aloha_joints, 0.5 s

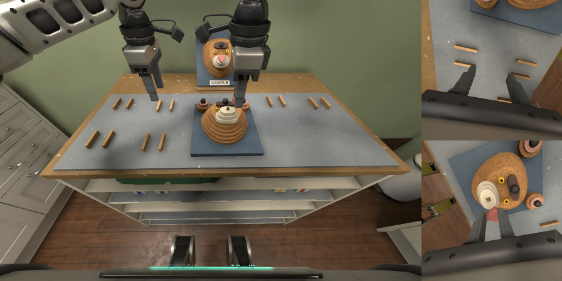R joints 117 24 -102 95 114 -89 -19, 425 -68 148, 0 -1 -100, 100 -6 0, 23. L joints 97 33 -81 83 94 -103 -38, 499 161 129, 0 0 -100, -100 -2 0, 60. Torso joints 343. Base. Head 0 50. Camera 117 0 352, 64 0 -77, 0 -100 0
[1.690, 0.571, -1.417, 1.452, 1.644, -1.802, -0.658, 0.54, 2.041, 0.420, -1.777, 1.662, 1.993, -1.546, -0.324, 0.21, 0.343, 0.000, 0.000, 0.000, 0.001, 0.872]

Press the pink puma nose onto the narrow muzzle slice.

[1.691, 0.568, -1.417, 1.450, 1.645, -1.802, -0.656, 0.54, 2.024, 0.362, -1.760, 1.639, 1.991, -1.533, -0.354, 0.00, 0.343, 0.000, 0.000, 0.000, 0.001, 0.872]
